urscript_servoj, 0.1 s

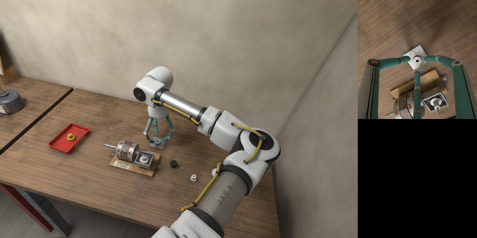R joints 99 32 -88 104 90 -92 -137, 615 -77 48, 0 0 -100, -88 -48 0, 41, tips 0 -27 200, 23 13 200, -24 13 200. Torso joints 238. Base. Camera 69 -238 703, 72 11 -68, 23 -97 9
servoj([1.7222, 0.5612, -1.5375, 1.8166, 1.5768, -1.6102, -2.3906])
rq_move(195)
set_thumb([0.000, -0.027, 0.200])
set_index([0.023, 0.013, 0.200])
set_middle([-0.024, 0.013, 0.200])
set_torso([0.238])
set_base([0.000, 0.000, 0.0000])

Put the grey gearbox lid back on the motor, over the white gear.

servoj([1.7085, 0.5601, -1.5443, 1.8130, 1.5620, -1.5989, -2.3933])
set_index([0.023, 0.014, 0.199])
set_middle([-0.023, 0.014, 0.200])
set_base([0.000, 0.000, -0.0001])
